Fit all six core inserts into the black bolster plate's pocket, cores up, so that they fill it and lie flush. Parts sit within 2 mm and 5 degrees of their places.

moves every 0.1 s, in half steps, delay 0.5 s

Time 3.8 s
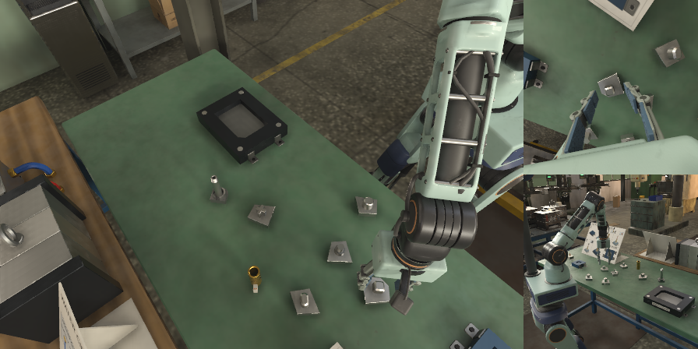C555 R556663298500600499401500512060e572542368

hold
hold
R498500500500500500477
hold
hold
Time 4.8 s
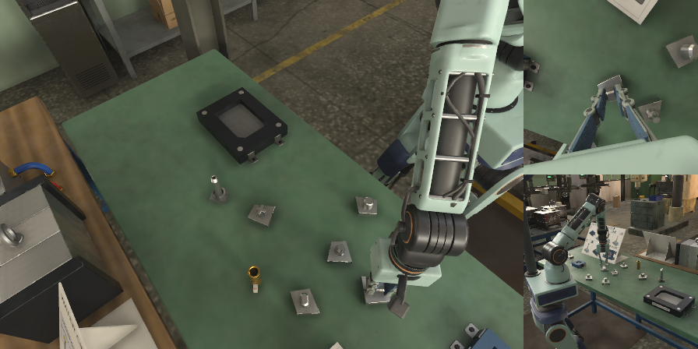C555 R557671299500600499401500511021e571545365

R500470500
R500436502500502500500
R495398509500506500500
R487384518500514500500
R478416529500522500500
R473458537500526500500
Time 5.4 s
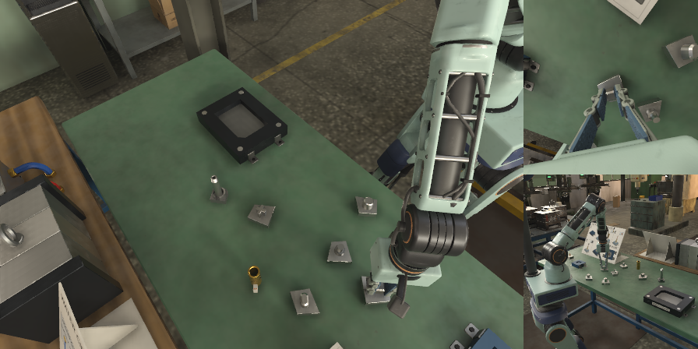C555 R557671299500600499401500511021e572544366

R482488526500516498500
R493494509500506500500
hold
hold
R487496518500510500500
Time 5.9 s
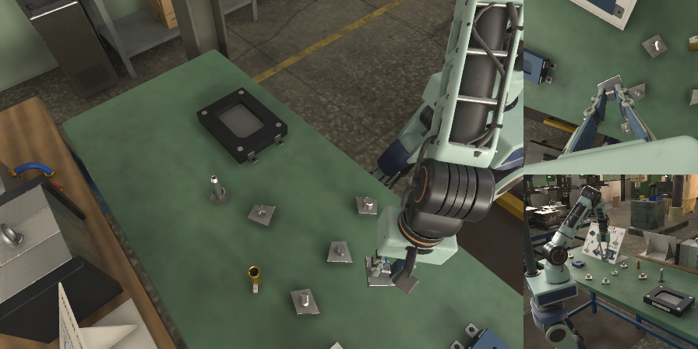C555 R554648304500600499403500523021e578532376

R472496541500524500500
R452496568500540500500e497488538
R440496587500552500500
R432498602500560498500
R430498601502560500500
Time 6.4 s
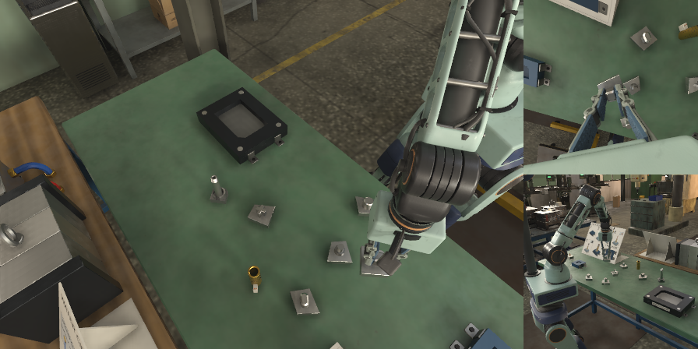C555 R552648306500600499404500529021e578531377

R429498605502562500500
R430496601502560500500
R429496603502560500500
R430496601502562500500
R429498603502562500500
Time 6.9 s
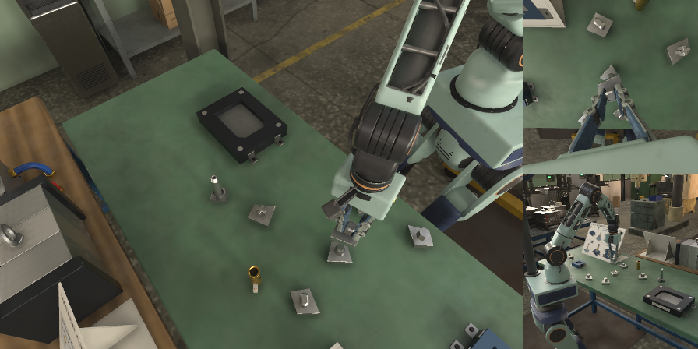C555 R539648325501600498422501563021e578528387

R429498603502560502500
R429498603500562502500e479514536
R429496603500562500500
R429496603502562500500
R427498603502562502500
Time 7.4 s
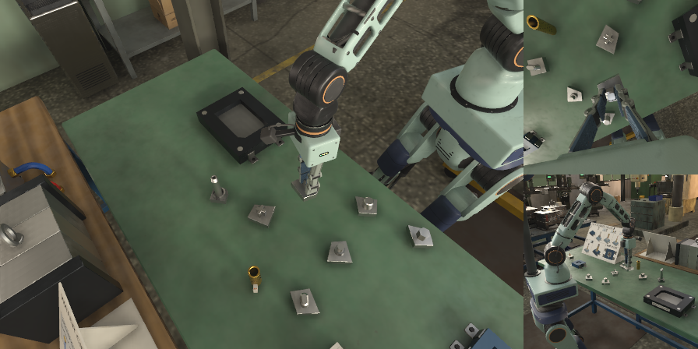C555 R517647356501600499477501597021e576528397

R430498601502562502500
R430502601502560500500
R440512587502552500500
R450524574502544502500
R465536550502530502500
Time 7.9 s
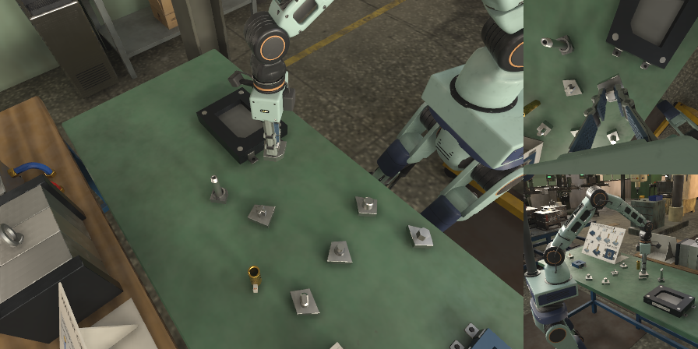C555 R498648384501600499534500594021e569533405

R480540530500516502500
R492534511500506502500
R499520504
R502506500
hold
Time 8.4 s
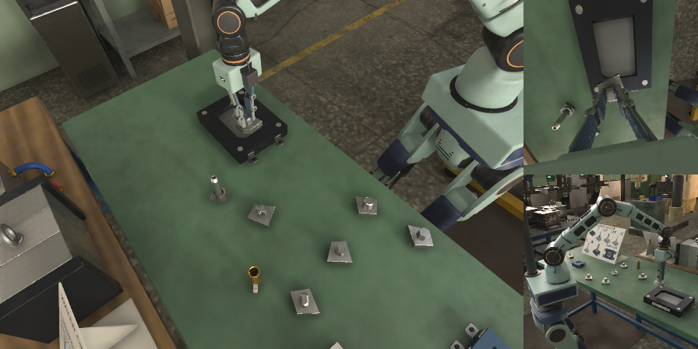C555 R482651407501600499573500568021e561543410

R500498498
hold
hold
hold
hold
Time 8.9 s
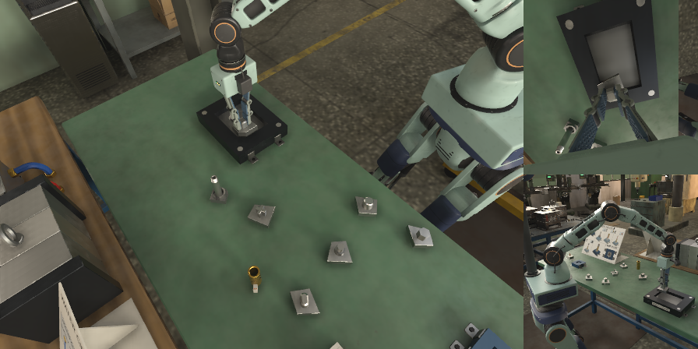C555 R479659411500600499578501562021e557547412

hold
hold
R502496500
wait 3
R497498508500502500500
R494502513
R496504512
R499504504
R500500498
R500502498
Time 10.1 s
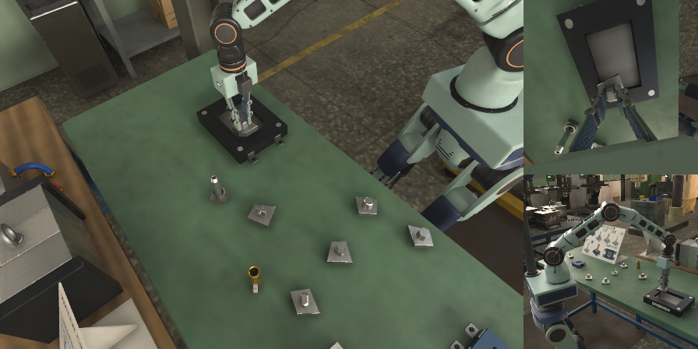C555 R479659411500600499578501562021e557548412

R500504500
R500508500
R502512498
R502514498
R500516498
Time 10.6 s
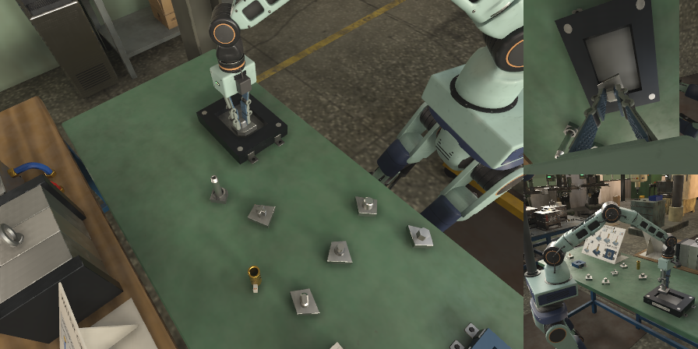C555 R478660413500600499579501562021e556549412

R500514498
R500508498
hold
hold
hold
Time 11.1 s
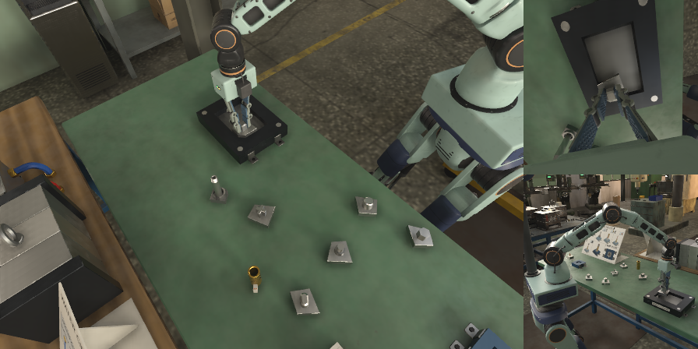C555 R478664413500600499579501562021e555551412

hold
R502502498500500500514
R502502498500500500508
R500502500
hold
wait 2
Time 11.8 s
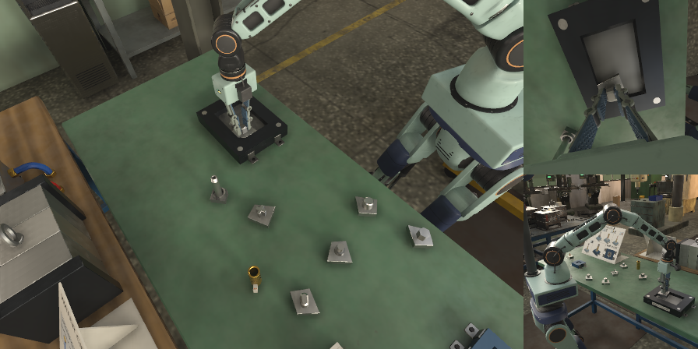C555 R478666412500600500579501562021e554551412

R500480500
R503456496
R513430480500490500500
R528422457500478500531e539446493
R544440429500464500500
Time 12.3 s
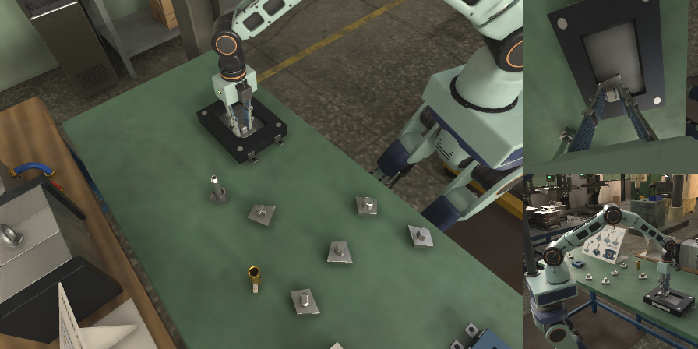C555 R478666412500600499579501562029e554551412

R561468409500452500500
R566490398500448498500
R567496394500448498500
R565498396500448500500
R567498396500448500500
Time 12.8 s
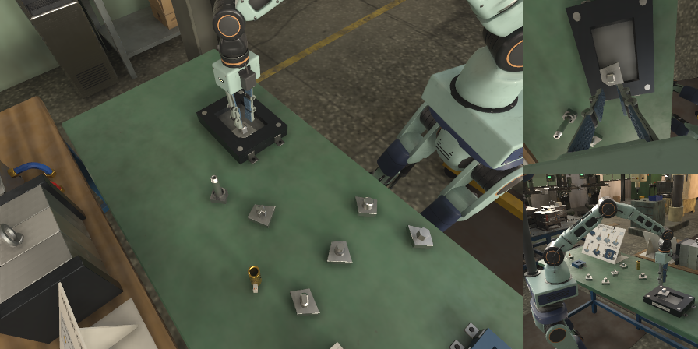C555 R484650403499600499568501573035e563540410

R567500396500446498500
R565500396498446498500
R564500398498448498500e515492478
R568500398500448500500e511494475
R569500394500446500500
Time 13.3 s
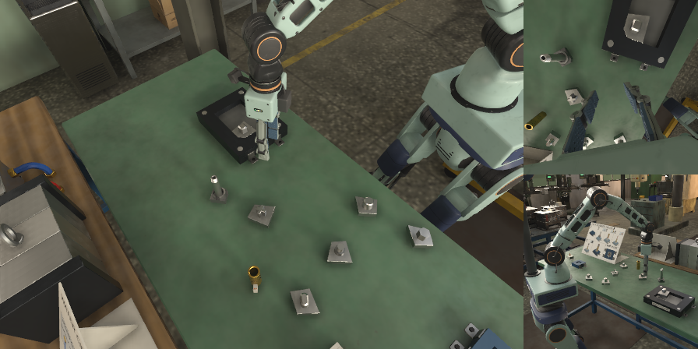C555 R501649378499600500529501596060e571532403

R567500394500446500500
R564506398500448498500
R562514401498450498500
R552530416498458500500
R543544433498468500500
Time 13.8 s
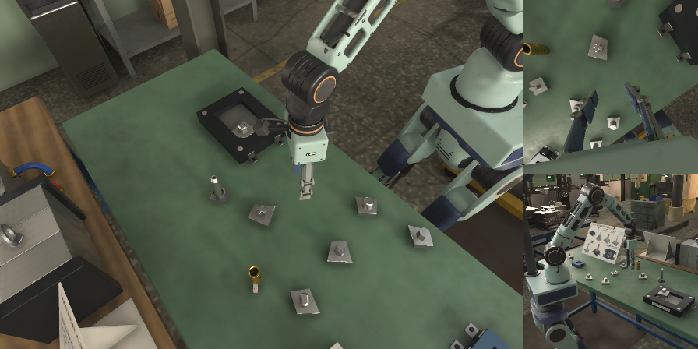C555 R521648346499600500474500596060e577528393

R528552459500480500500
R513552482500490500500
R503540494
R500524500498500500500
R500510500
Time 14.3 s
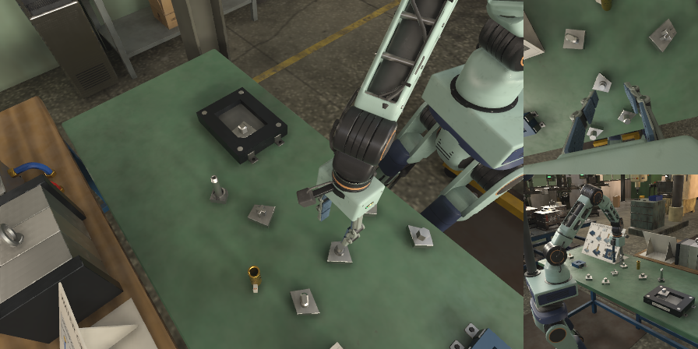C555 R536655322500600499436500577060e575532381

R500504502
hold
R500500500
hold
hold
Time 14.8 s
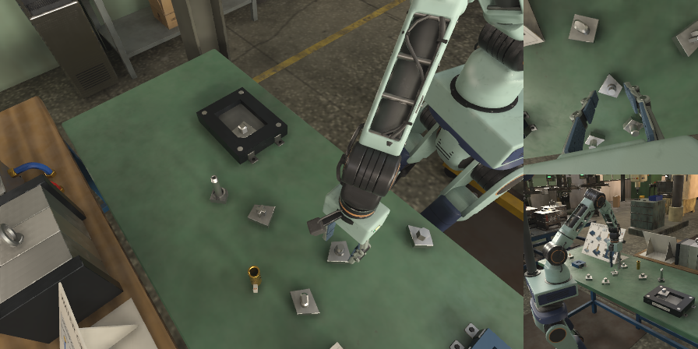C555 R538664319500600499433500574060e572537377

R502518500500500500477
R504536503
R504538503500502500500
R504526501
R502514500
R500504500
hold
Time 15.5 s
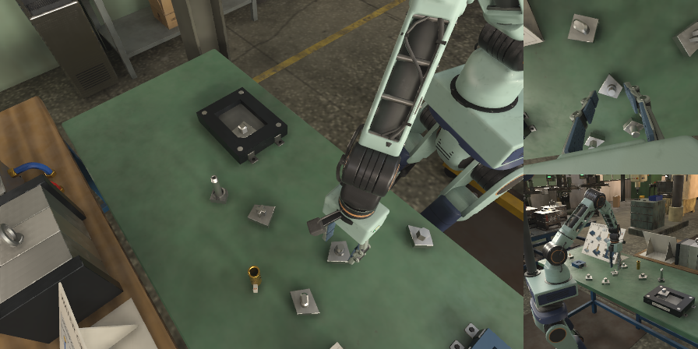C555 R538667320500600499433500574057e571538376

R500498500500500500477
R500500500
hold
hold
hold
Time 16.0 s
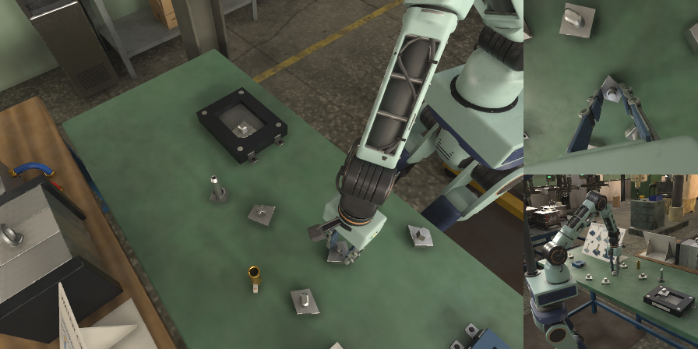C555 R539672320500600499434500575037e570540375

hold
hold
hold
R500470500
R500436502
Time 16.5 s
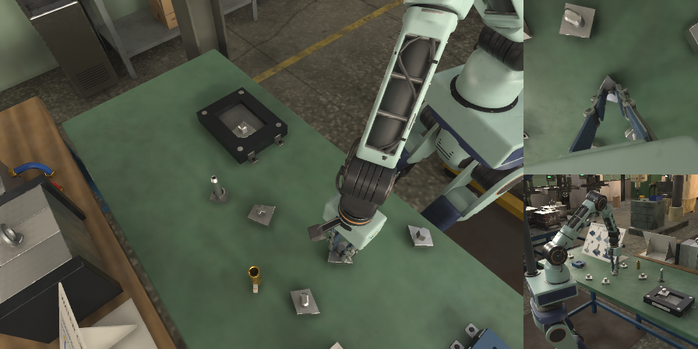C555 R539671320500600499434500575023e570540375

R493398509500504500500e533454541
R487384518500510500500e536452547
R478414531500516500500
R475458537500520500500
R480488528
R493496509500504500500
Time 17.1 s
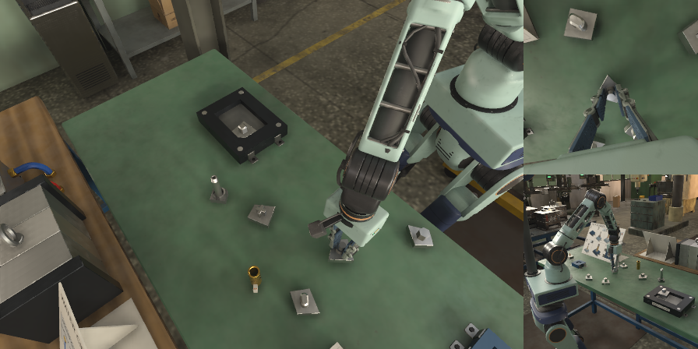C555 R539665320500600499434500575022e573536377

R500498500
hold
R499498504
R489498519500504500500
R475496539500508500500
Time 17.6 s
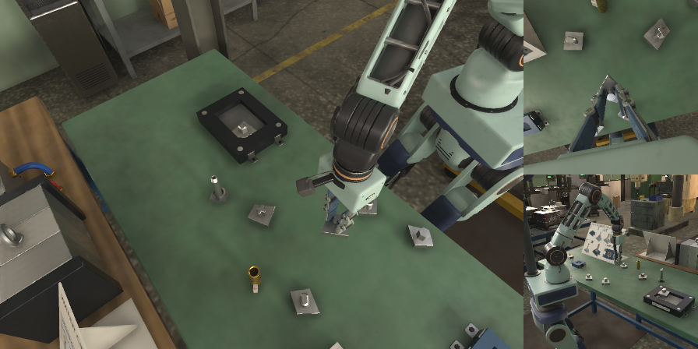C555 R534648327500600499443501582022e578528386

R454496568500514500500
R439498591500520500500
R432498602500522500500
R429496605500522500500
R431496606500522500500
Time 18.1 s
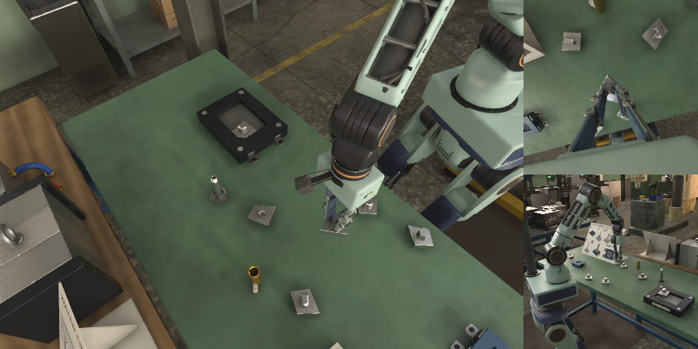C555 R532648330499600499445500584022e578528388

R431498608502524500500
R429498609502524500500
R427498607500524500500e473522547
R429496607500522502500
R429496605500522502500
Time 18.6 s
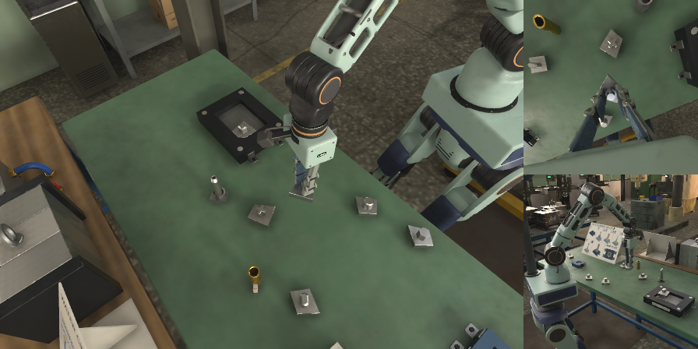C555 R515647355500600499462501592022e575529399

R429496605502524500500
R429498607502524500500
R429500605500522502500
R434502602500522502500
R439512593502520502500
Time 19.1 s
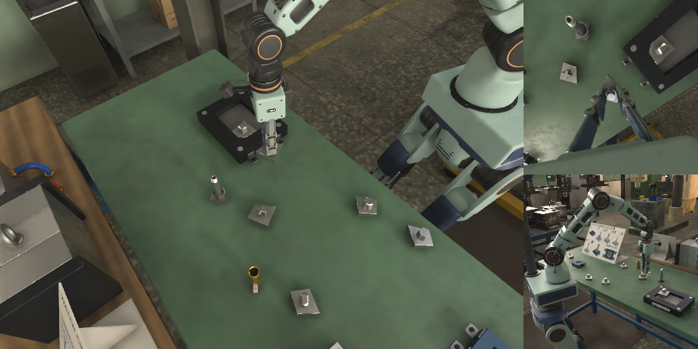C555 R496647385500600499483501599022e568535410

R449524576502516502500
R469538546502510502500
R488546516
R498538502
R500524498500500500500
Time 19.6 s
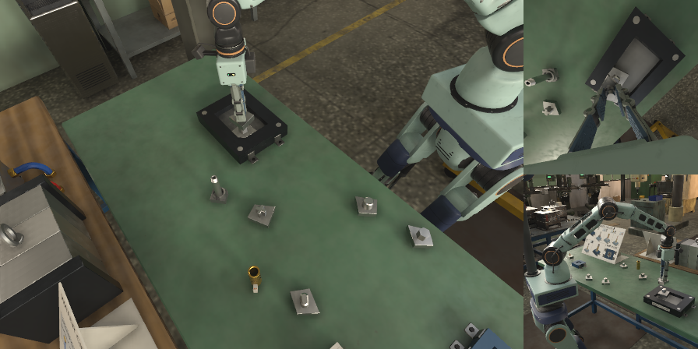C555 R476648414500600499505501600022e557548420

R500508498
R500500498
hold
hold
hold
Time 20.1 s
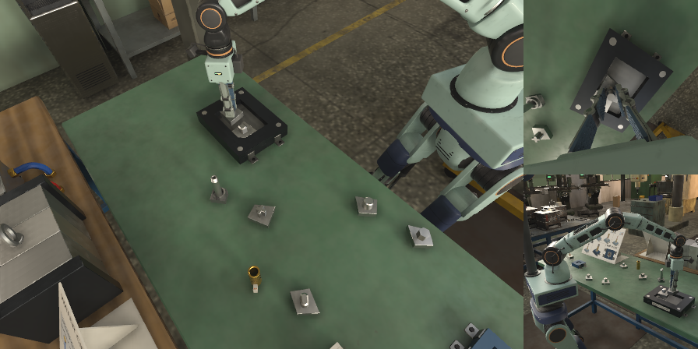C555 R471658422499600500511500599022e553556422

R500500498
R501504496
R498510498
R500514500
R500516500
R500516500
R500516498
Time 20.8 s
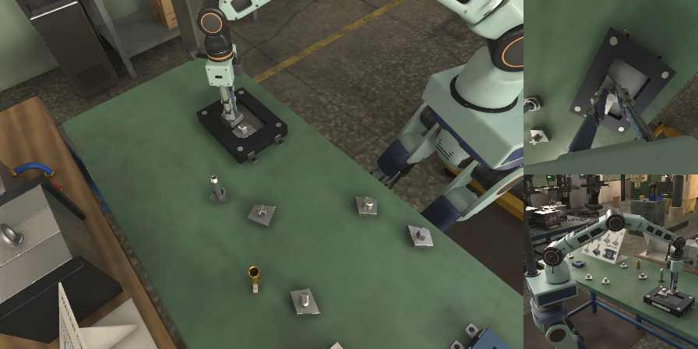C555 R471659422499600499511501599022e553557422

R500514498
hold
hold
hold
hold
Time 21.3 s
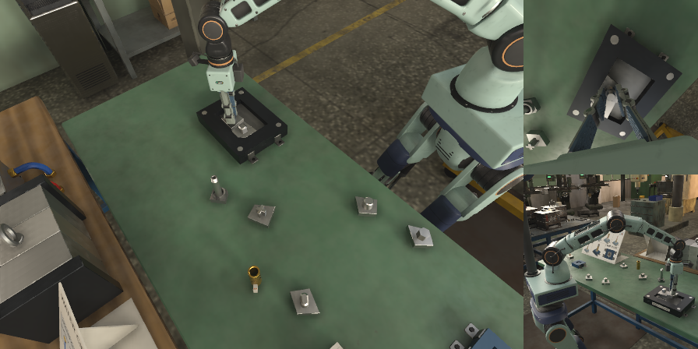C555 R470664422499600499511501599022e551559422

hold
R500502500500500500515
R500502500500500500509
hold
R500500500
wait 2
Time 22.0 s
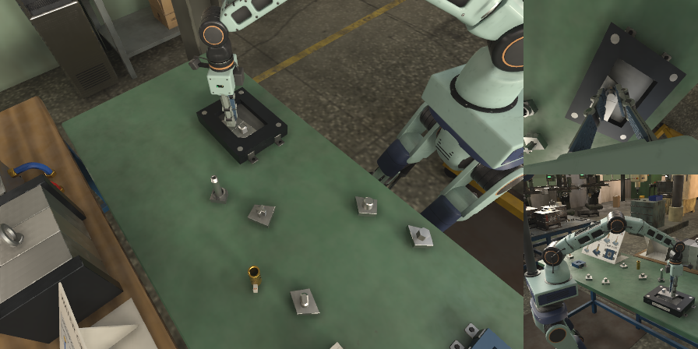C555 R470666422499600500511500599022e551560421

R500480500e505492509
R500456498
R506428483500496500500
R512416459500492500528
R522434424500488500500
R530464397500484498500
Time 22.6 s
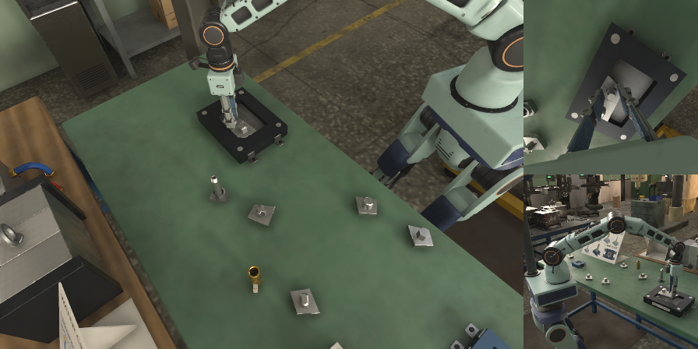C555 R470665421499600500511501599032e551559422

R534486384500480498500
R535494380500480500500
R534498382500480500500
R535500380500480498500
R532500383500480500500
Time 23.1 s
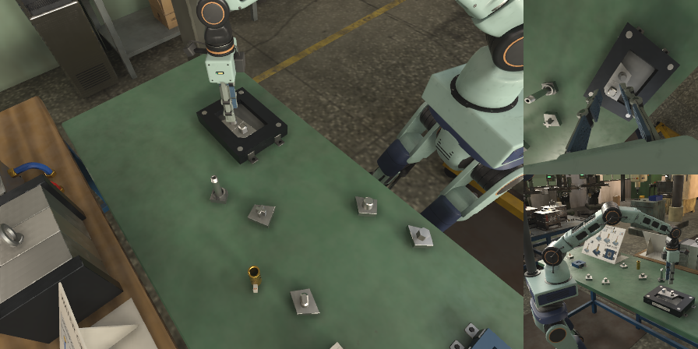C555 R475648406499600499502501600054e557547416

R534502382498480500500
R534504382498480500500e502504458
R533510387500482500500
R526532411500484500500
R519556436500488500500
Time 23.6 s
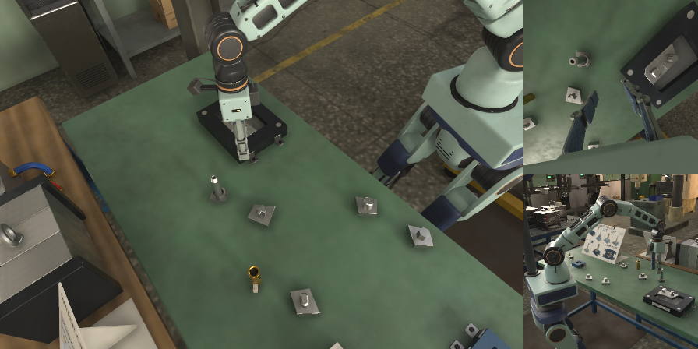C555 R483647377499600500485500599060e560543404

R508562469
R503556490498498500500
R500540498
R500526500
R500512500
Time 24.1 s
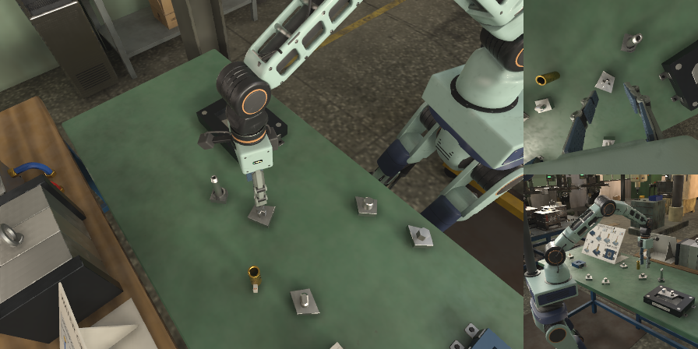C555 R492652348499600500468500595060e560544391

hold
hold
hold
hold
R500518500500500500477
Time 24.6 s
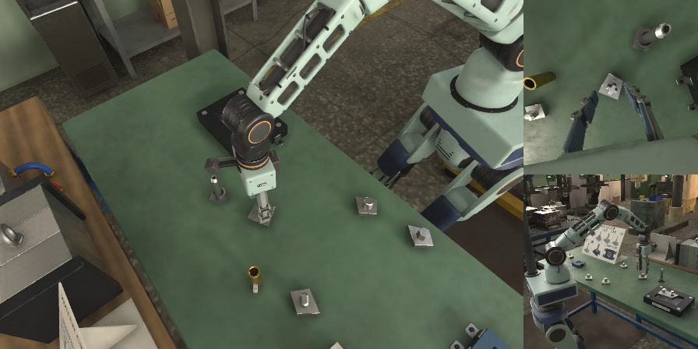C555 R493664345499600499467500594060e557550388

R502534500
R502536500
R502526502
R500514502
hold
hold
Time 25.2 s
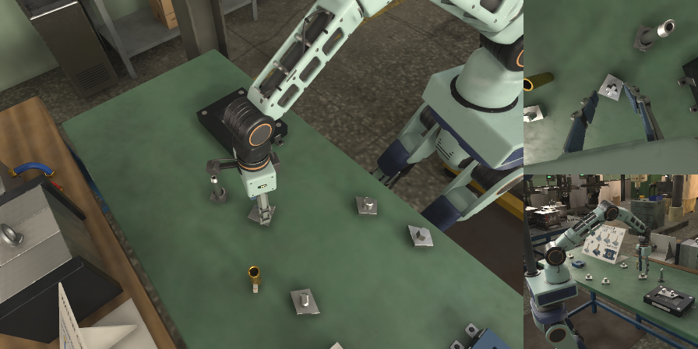C555 R492666345499600499467501594056e556551388

R500500500500500500477
hold
hold
hold
hold
hold
